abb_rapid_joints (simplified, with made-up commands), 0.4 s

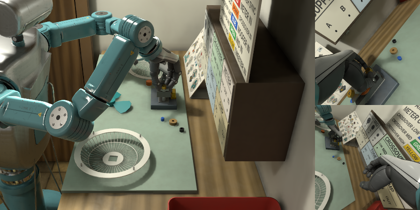R joints 109 34 -46 77 80 -100 2, 601 -211 1137, 0 0 -100, 79 62 0, 24, tips 15 28 124, 24 66 125, 6 66 126. L joints 102 44 -87 102 62 -67 50, 614 174 900, 0 0 -100, -97 22 0, 5, tips 23 -33 107, 18 -61 109, 6 -44 63. Torso joints 191. Base. Camera 572 -1144 1671, 1 84 -54, 100 -1 1
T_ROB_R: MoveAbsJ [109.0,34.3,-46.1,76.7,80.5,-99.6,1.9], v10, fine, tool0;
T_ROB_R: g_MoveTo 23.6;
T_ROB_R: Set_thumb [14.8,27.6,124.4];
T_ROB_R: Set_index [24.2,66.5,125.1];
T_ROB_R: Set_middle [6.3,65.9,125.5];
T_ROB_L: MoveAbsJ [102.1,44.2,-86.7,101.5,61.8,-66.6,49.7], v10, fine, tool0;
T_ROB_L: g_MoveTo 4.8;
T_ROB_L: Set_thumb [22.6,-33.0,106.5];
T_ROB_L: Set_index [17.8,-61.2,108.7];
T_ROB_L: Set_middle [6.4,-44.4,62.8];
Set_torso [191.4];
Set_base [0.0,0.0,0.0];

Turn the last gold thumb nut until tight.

T_ROB_R: MoveAbsJ [109.0,34.4,-46.1,76.6,80.5,-99.6,1.8], v10, fine, tool0;
T_ROB_R: g_MoveTo 23.8;
T_ROB_R: Set_thumb [14.7,27.3,124.4];
T_ROB_R: Set_index [24.3,66.6,125.1];
T_ROB_R: Set_middle [6.3,66.1,125.6];
T_ROB_L: MoveAbsJ [101.9,44.2,-86.5,100.6,64.2,-64.8,44.4], v10, fine, tool0;
T_ROB_L: g_MoveTo 0.0;
T_ROB_L: Set_thumb [19.5,-57.0,89.6];
T_ROB_L: Set_index [23.8,-35.2,88.7];
T_ROB_L: Set_middle [6.5,-45.4,62.8];
Set_base [0.0,-0.1,0.0];
